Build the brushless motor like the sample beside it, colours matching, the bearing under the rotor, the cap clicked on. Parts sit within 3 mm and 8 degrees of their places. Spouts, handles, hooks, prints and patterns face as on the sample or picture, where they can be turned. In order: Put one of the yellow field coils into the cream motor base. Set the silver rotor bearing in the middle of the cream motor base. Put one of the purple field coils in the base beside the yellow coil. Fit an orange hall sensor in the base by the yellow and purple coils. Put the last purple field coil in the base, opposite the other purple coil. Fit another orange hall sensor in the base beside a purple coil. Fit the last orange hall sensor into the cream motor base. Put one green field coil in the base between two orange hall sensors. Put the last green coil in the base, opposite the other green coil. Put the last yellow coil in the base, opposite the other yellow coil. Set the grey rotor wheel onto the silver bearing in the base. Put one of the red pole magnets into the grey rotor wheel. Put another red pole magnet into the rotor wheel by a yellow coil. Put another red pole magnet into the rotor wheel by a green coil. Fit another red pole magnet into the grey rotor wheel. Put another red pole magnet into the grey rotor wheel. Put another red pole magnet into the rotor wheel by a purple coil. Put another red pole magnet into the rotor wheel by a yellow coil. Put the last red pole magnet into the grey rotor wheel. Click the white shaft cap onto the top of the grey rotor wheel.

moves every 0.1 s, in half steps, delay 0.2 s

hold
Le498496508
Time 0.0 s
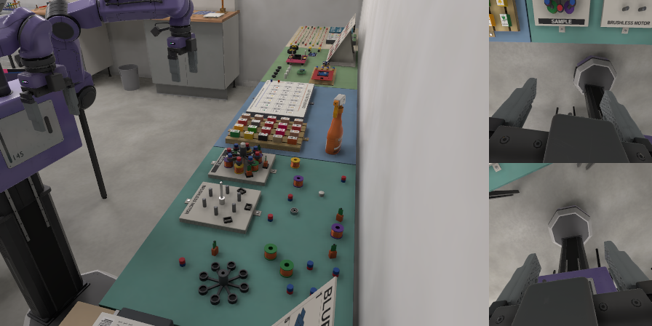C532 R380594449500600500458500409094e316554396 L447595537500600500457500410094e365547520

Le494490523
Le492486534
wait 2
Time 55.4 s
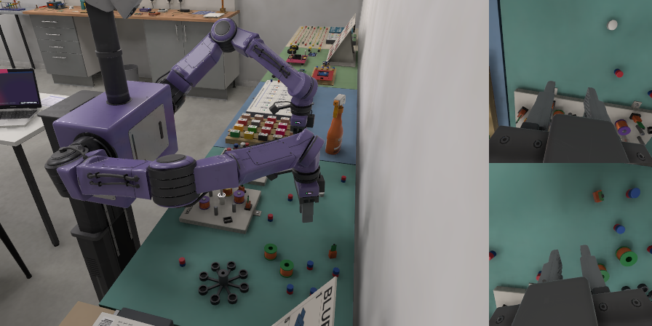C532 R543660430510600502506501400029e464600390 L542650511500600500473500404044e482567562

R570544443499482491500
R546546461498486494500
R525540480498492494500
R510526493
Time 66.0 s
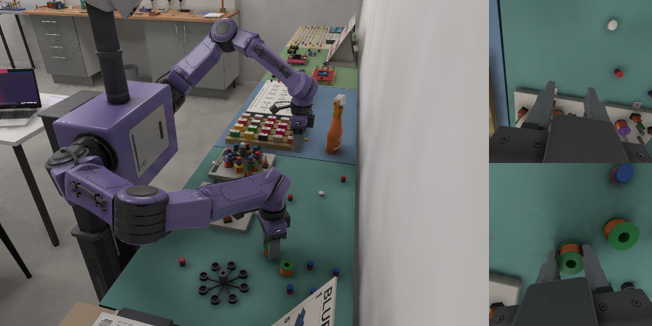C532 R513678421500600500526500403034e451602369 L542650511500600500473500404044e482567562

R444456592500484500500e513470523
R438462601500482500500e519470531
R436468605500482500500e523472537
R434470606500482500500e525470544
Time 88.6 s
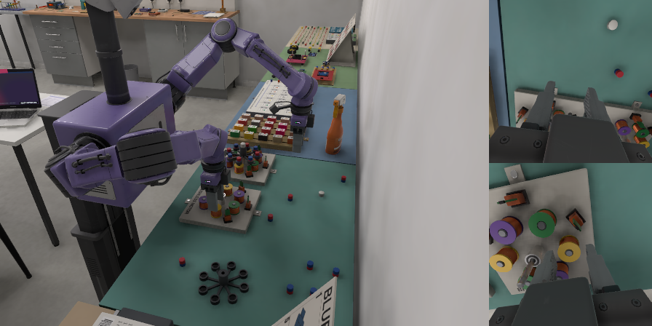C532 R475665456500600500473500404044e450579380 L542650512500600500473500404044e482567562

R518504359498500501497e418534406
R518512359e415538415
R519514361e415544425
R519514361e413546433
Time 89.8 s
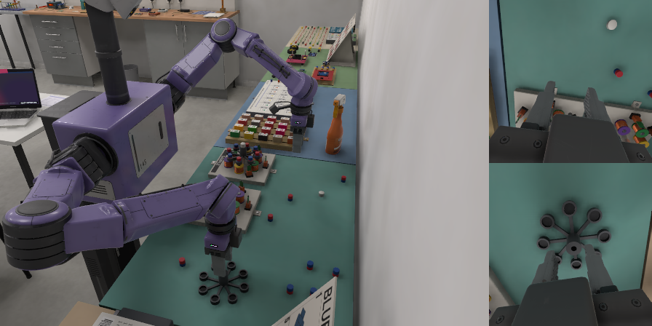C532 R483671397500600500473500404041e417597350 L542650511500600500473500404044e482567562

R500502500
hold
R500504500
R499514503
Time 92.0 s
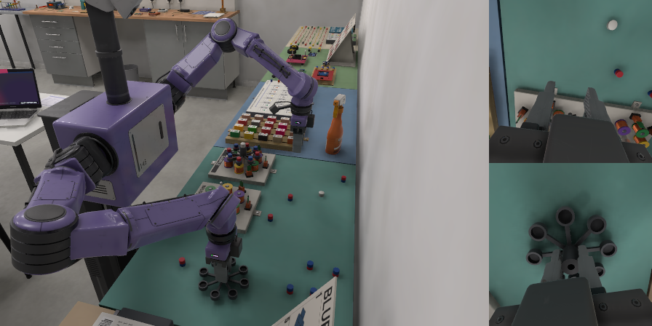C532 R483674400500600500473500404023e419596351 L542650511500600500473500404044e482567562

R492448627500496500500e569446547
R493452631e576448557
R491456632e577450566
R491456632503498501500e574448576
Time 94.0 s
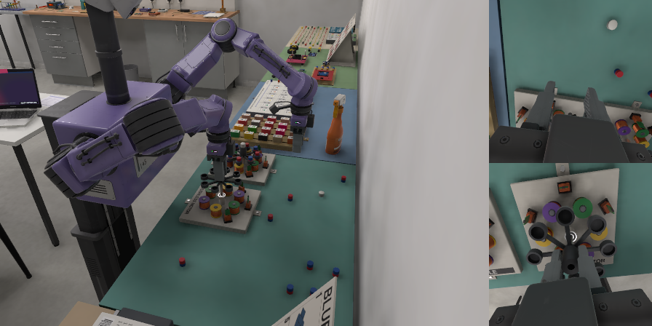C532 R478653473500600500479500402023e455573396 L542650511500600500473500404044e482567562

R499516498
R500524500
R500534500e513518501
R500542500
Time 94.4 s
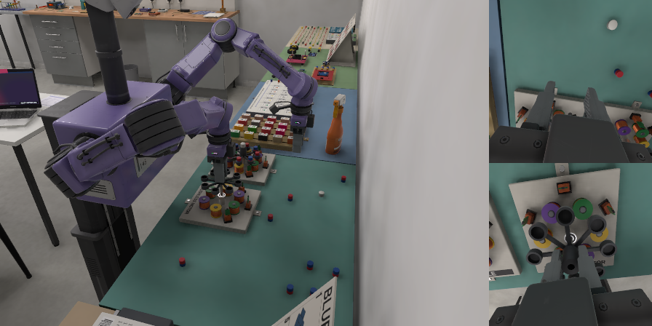C532 R478655473500600500479500402023e455573397 L542650511500600500473500404044e482567562

R500546500
R500546500
R500540500
R500528500
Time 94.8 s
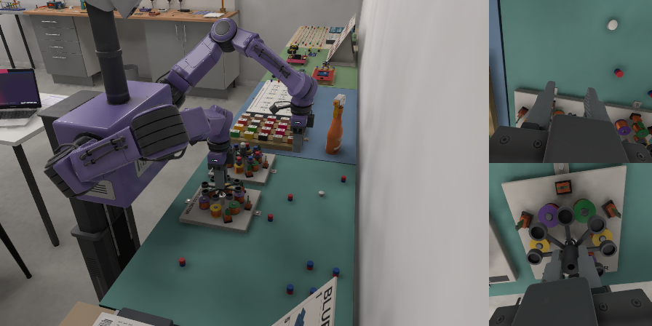C532 R478663473500600500479500402023e458577398 L542650511500600500473500404044e482567562

hold
hold
hold
R500502500
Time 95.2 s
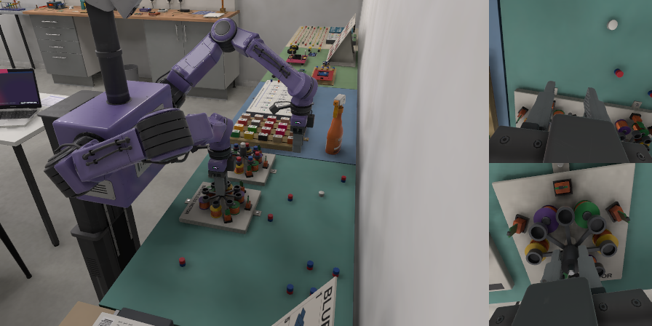C532 R478667473500600500479500402023e459578399 L542650511500600500473500404044e482567562

R500500500500500500510
R500500500500500500509
hold
hold
R500496500e501506494
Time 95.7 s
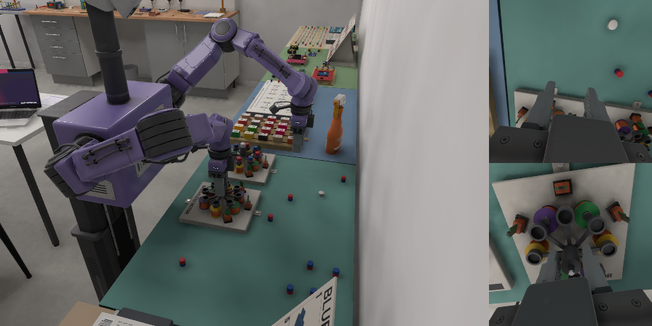C532 R478667473500600500479500402032e459578399 L542650512500600500473500404044e482567562

R500476500
R500454500
R502430496
R507422485e473470478
R525440451e473488453
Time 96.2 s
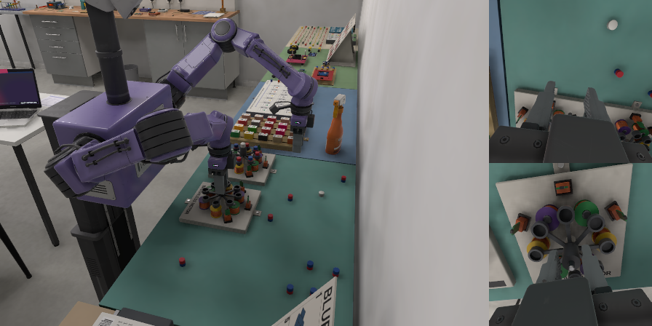C532 R478662473500600500479500402032e457576397 L542650511500600500473500404044e482567562

R546472415500502500500e474510430
R560502389e475526420
R566520380500504500500e476536422
R566528380e475540428
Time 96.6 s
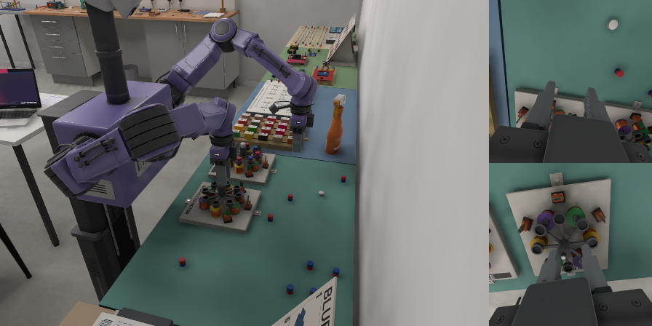C532 R483653464501600500479500402032e452576387 L542650512500600500473500404044e482567562

R566530380498502501500e475540435
R564530381498502501500e476540444
R566530380e478540450
R566530380500504500500e479540456
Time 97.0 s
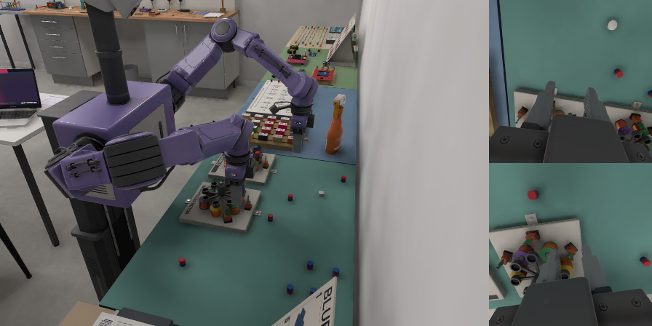C532 R495658443500600500477500403032e448583375 L542650511500600500473500404044e482567562

R567530379e484540462
R566530380e487536470
R566530380497502499500e491536477
R566530380e496536483
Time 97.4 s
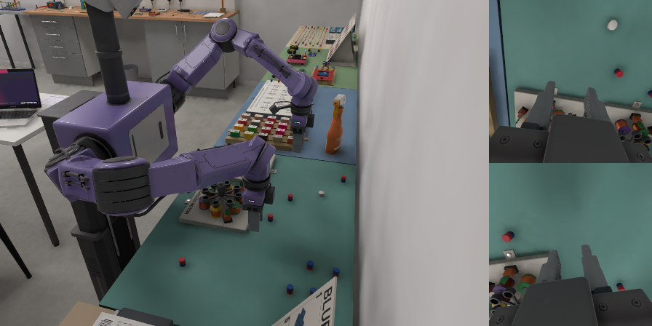C532 R505662425500600501476501403032e445588369 L542650511500600500473500404044e482567562

R566532384499502498500e502538489
R561538390499502498500e508540494
R553544403499504498500
R537544431
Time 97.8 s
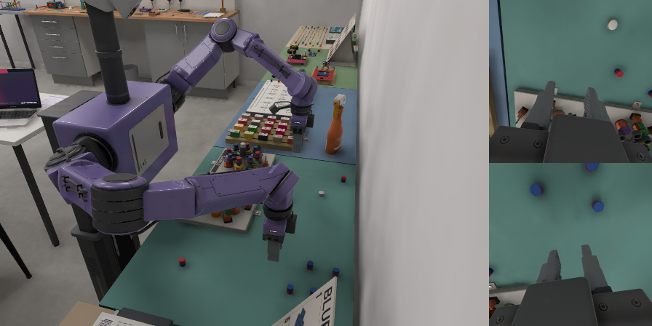C532 R518669401499600501475500403032e445597365 L542650512500600500473500404044e482567562

R523538460
R511524485
hold
hold
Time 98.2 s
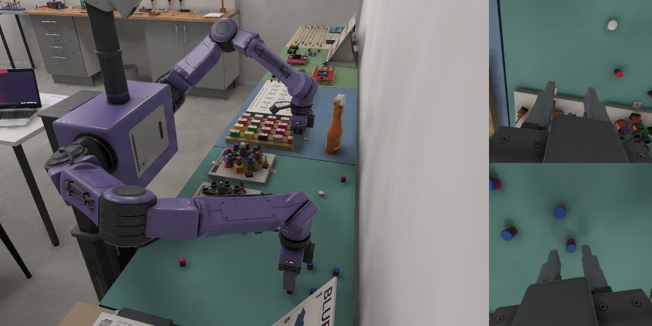C532 R524675390499600500473500404032e446601366 L542650511500600500473500404044e482567562

hold
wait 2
R499508503
R496518505
R496526505
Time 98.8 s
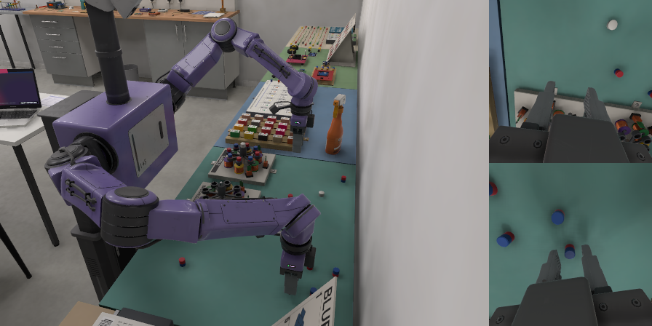C532 R525677389500600500473500404032e447601366 L542650511500600500473500404044e482567562

R497524502
R500516500
hold
hold
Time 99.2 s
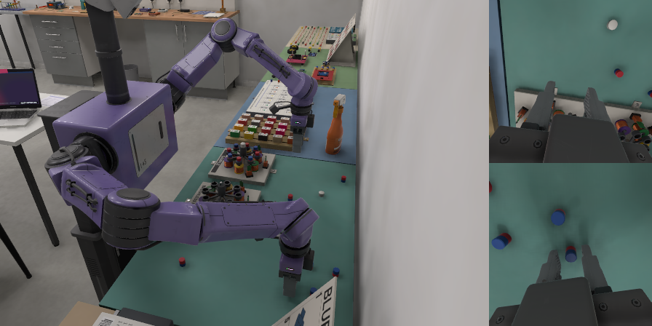C532 R524681390500600500473500404032e447603366 L542650511500600500473500404044e482567562

hold
R498500501500500500467
hold
R500500500
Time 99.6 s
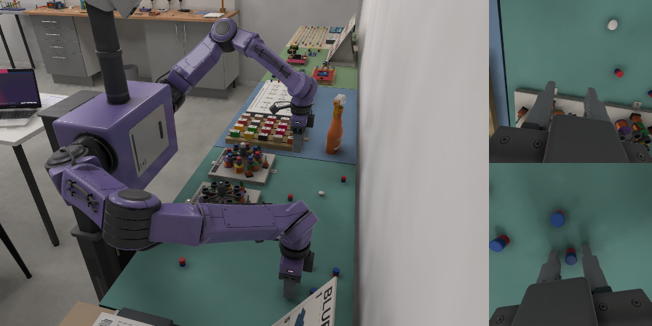C532 R524681390500600500473500404024e447603366 L542650511500600500473500404044e482567562

hold
R500492500
R497478502
R485460517
R469446543e480472489
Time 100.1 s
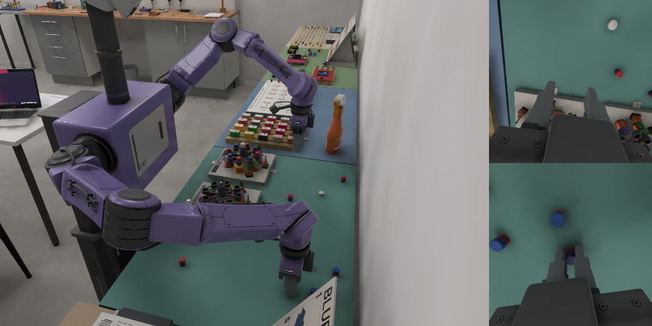C532 R524681390500600500473500404014e447603366 L542650511500600500473500404044e482567562

R447446571e477468487
R430454592e476464490
R420464606e483462497
R414474612e489466502
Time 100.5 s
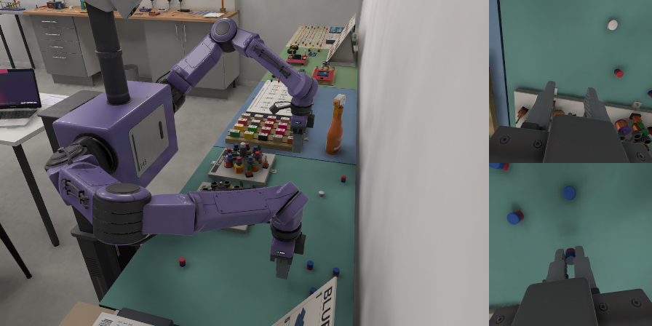C532 R517671400501600500473500404014e443597364 L542650511500600500473500404044e482567562

R413478613e496466508
R411480614e499464513
R411480614e507464522
R411482614e515466529
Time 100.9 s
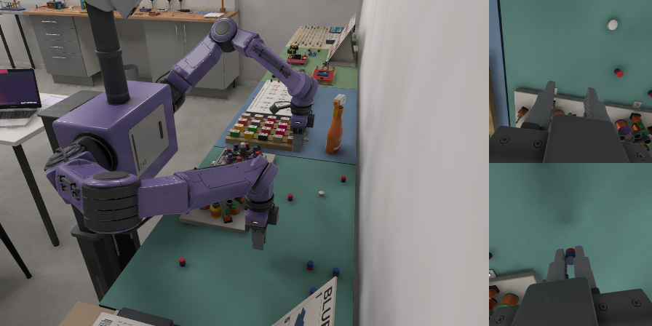C532 R502667419501600499473500404014e442590365 L542650511500600500473500404044e482567562

R413480613
R413480613
R413480613e527458554
R414482615e531460563
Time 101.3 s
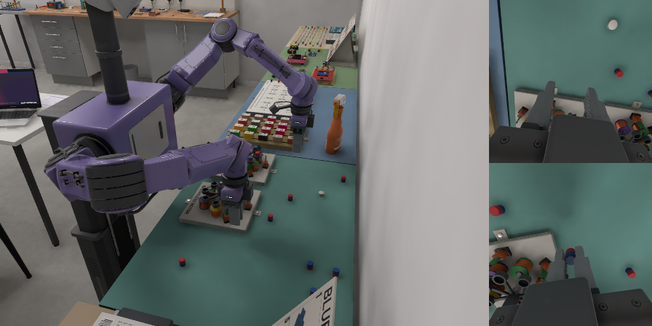C532 R487664439501600499473500404014e445583371 L542650511500600500473500404044e482567562

R416486611e533464569
R420494606e535468576
R432506588e530478569
R454520561e526494552
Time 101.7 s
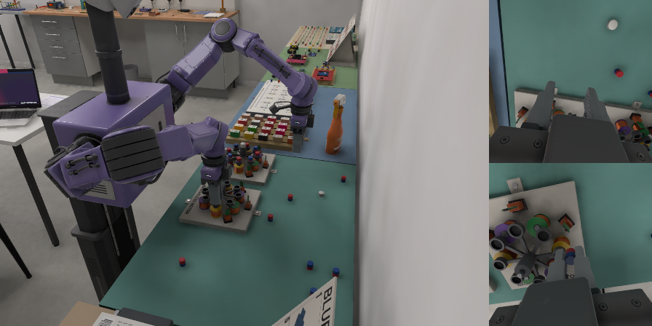C532 R472661458501600499473499404014e450576383 L542650511500600500473500404044e482567562

R475522534
R489514515
R495506503
hold
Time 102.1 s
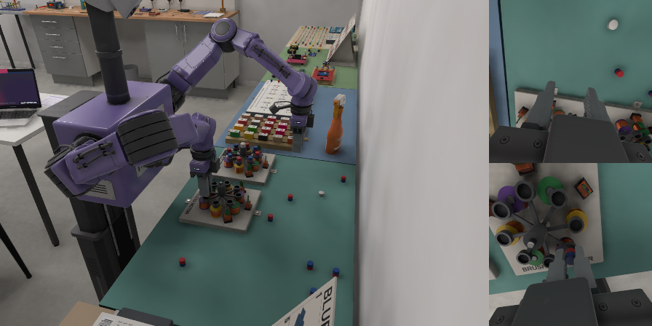C532 R466664466500600500473500404015e454575390 L542650512500600500473500404044e482567562

hold
hold
R501504502
R503506501
R503510501
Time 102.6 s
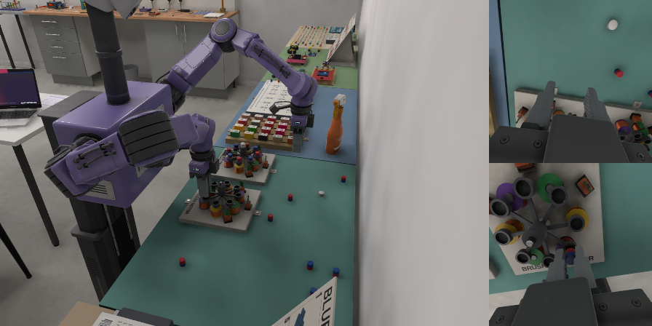C532 R466664466500600500473500404015e454576390 L542650512500600500473500404044e482567562

R500512500
R498518501
R498520501
R498518501
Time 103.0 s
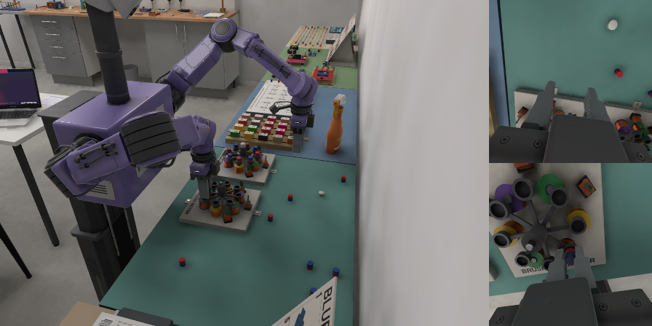C532 R466666466500600500473500404015e454576391 L542650511500600500473500404044e482567562

hold
R500506500
hold
hold
R500502500
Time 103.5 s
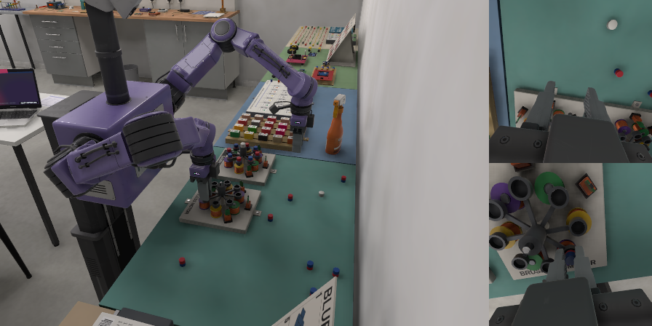C532 R466668466500600500473500404015e455577391 L542650511500600500473500404044e482567562

R500498500500500500510
hold
hold
hold
R500494500
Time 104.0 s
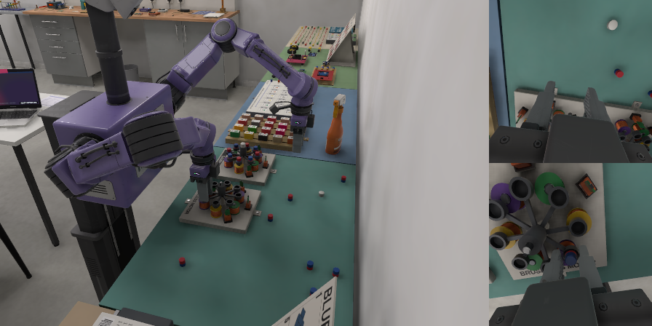C532 R466668466500600500473500404025e455577391 L542650512500600500473500404044e482567562

R500476500e494496492
R499454496501500502500
R493448468501500504500
R485458435502500506500e450494427
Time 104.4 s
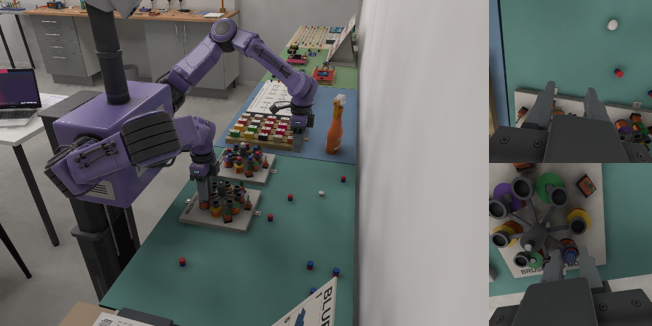C532 R466664466500600500473500404025e454576390 L542650512500600500473500404044e482567562

R475486400501500509500e438516399
R472512378502500511500e428534387
R469530366503500512500e414550382
R468536365503500512507e400558386
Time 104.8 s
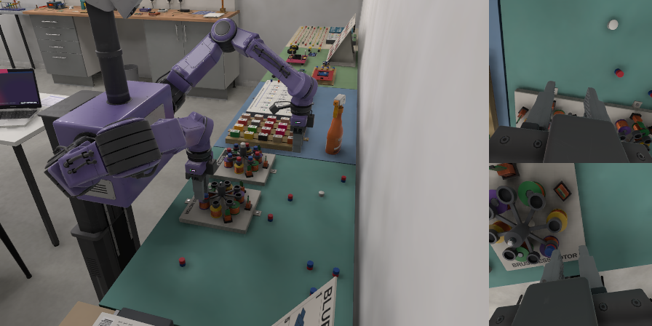C532 R463660452496600502473500404025e444577375 L542650512500600500473500404044e482567562

R464540367502500513500e390564396
R466542368501498512500e383570411
R467546377501498512500e384570427
R471550391500500510500e397568445
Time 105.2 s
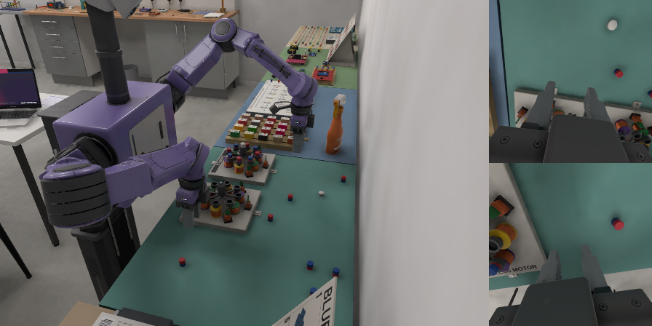C532 R458666429489599504473501404032e425588356 L542650511500600500473500404044e482567562

R478550423501500509500
R487544453
R494530477
hold
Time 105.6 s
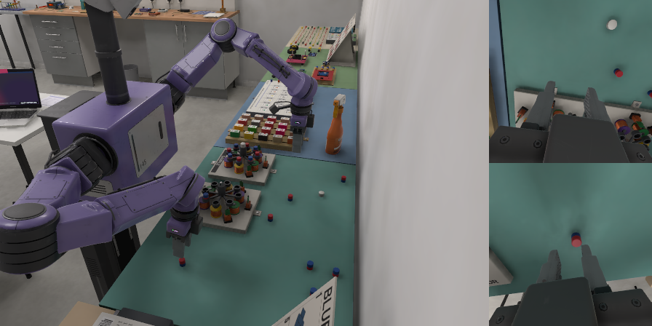C532 R454674413484599506473501404032e411598348 L542650511500600500473500404044e482567562

R499504498498500501500
hold
hold
R498510501
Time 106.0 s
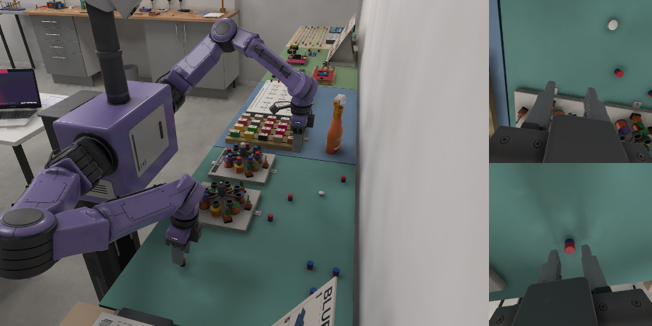C532 R454676412484599505473500404032e411599348 L542650512500600500473500404044e482567562

R499518503
R499524503
R498524501
hold
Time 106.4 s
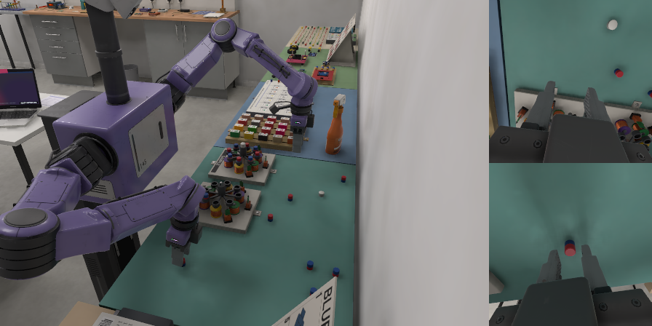C532 R454678413483598505473500404032e411599348 L542650511500600500473500404044e482567562

R498508501
R500502500
hold
hold
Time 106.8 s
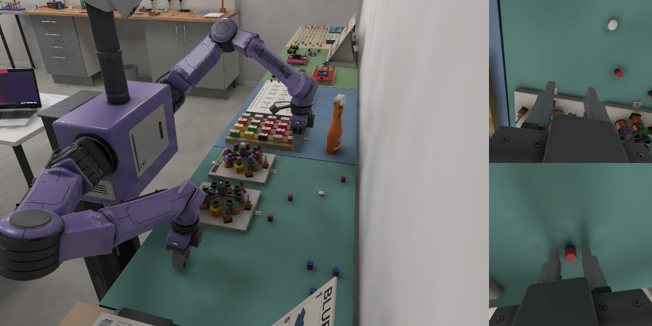C532 R454681413483598505473500404032e413600348 L542650511500600500473500404044e482567562

R500500500500500500468
hold
hold
hold
R500492500
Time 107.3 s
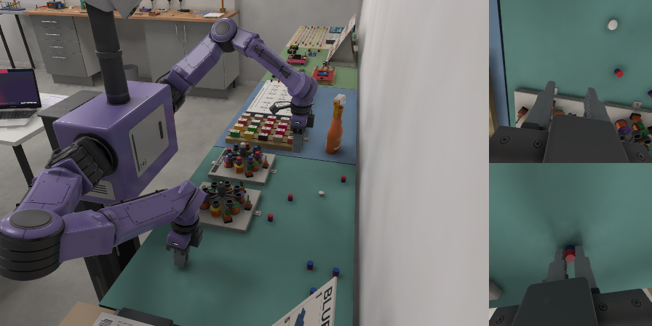C532 R454681413483598505473500404015e413600348 L542650511500600500473500404044e482567562

R501480502
R509464516
R515452540
R530446569e576452533
R539448592e598442551
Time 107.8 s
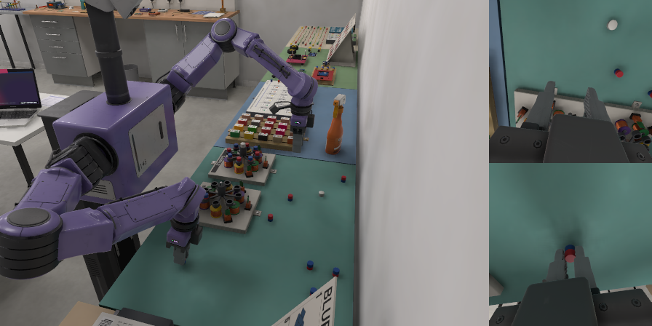C532 R454678413484599505473500404015e413598349 L542650511500600500473500404044e482567562

R546452606e610442568
R549458614e609450578
R549460617e603458587
R549464617e594466591
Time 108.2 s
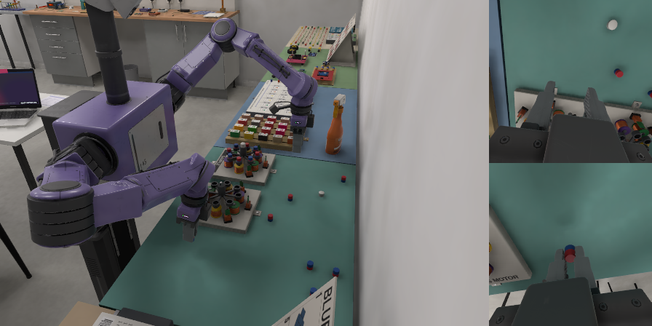C532 R460669427483598504473499404015e428589357 L542650511500600500473500404044e482567562

R546470614e584474595
R545480608e574484590
R537494589e559496576
R526510560e541508549
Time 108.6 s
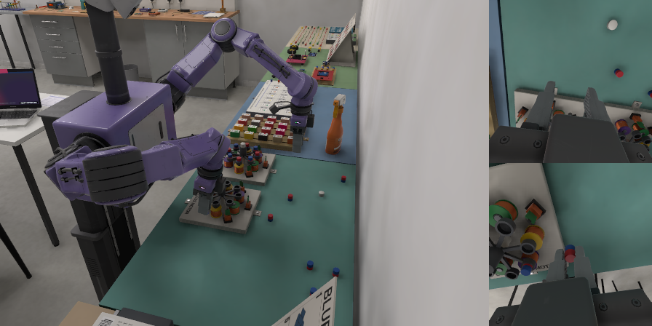C532 R469662449483598504473499404015e448581376 L542650511500600500473500404044e482567562

R514518531
hold
hold
hold
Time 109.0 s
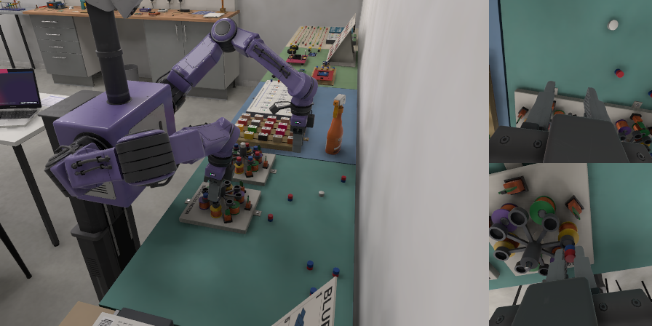C532 R473663459483598504473500404015e453582383 L542650512500600500473500404044e482567562

hold
R500504500
R498506501
R498510501
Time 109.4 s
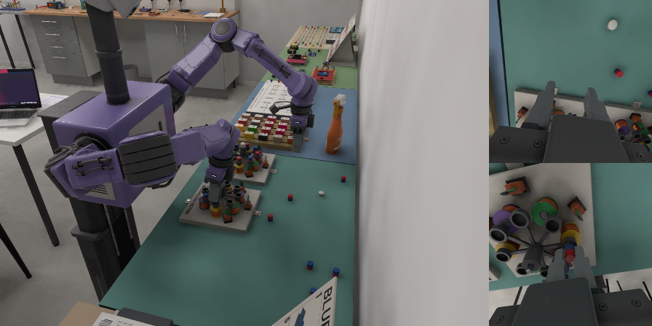C532 R474664460483598505473500404015e454582383 L542650512500600500473500404044e482567562

R500514500
R500518500
R500520500
R500516500
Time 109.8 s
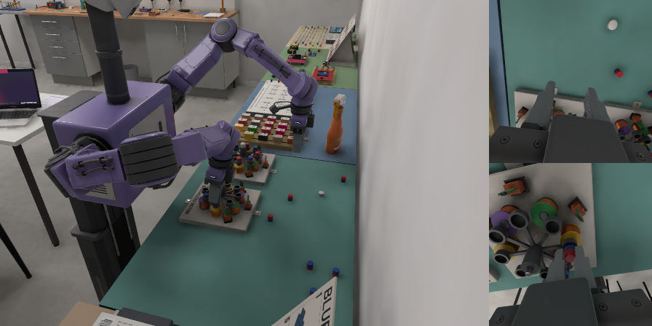C532 R473666460483598505473500404015e455583384 L542650511500600500473500404044e482567562

hold
hold
hold
R500502500
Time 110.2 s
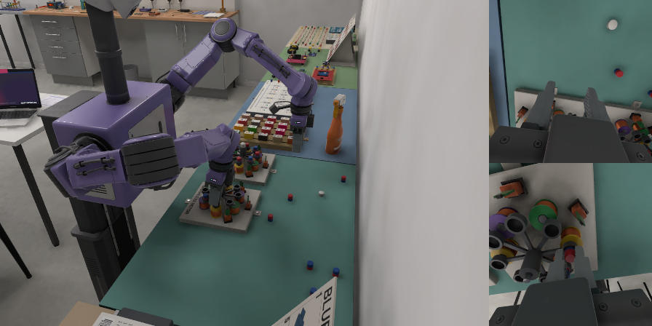C532 R474667460483598505473500404015e455583384 L542650511500600500473500404044e482567562

R500498500498500501510
hold
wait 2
R500496500
R500478500
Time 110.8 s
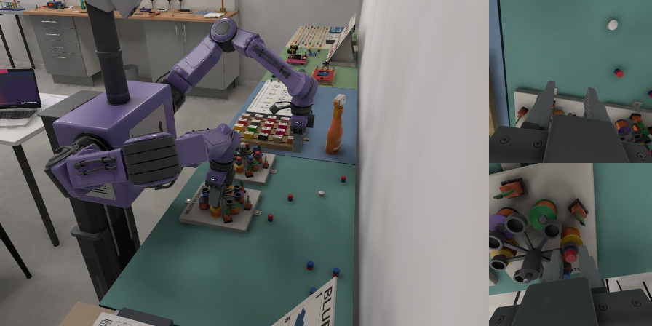C532 R474667460483598504473500404025e455583384 L542650512500600500473500404044e482567562

R502460496e487484492
R520452476501500497500e478486479
R540462453499500496500e476496468
R564480427499500496500e476508461
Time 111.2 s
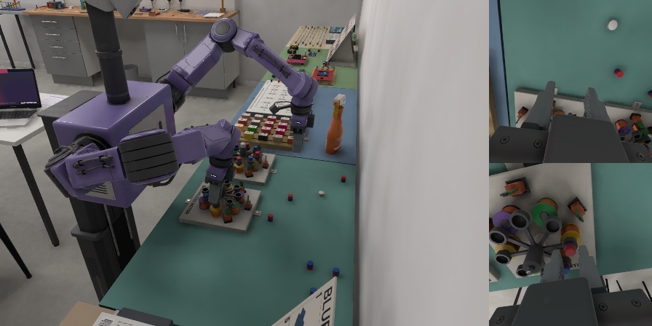C532 R474662459483599504473500404025e453581383 L542650512500600500473500404044e482567562

R577500411498500494500e479520459
R586512402e483526461
R587518401498500494507e488532465
R586518402498500494500e490530471
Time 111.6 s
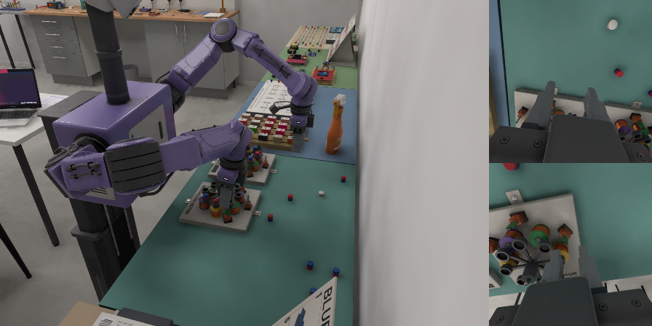C532 R487660445487599504473500404025e449584376 L542650511500600500473500404044e482567562

R585520401497500492500e493530476
R585520401495500493500e496530481
R587518401497500492500e501528487
R587520401497500492500e504528492
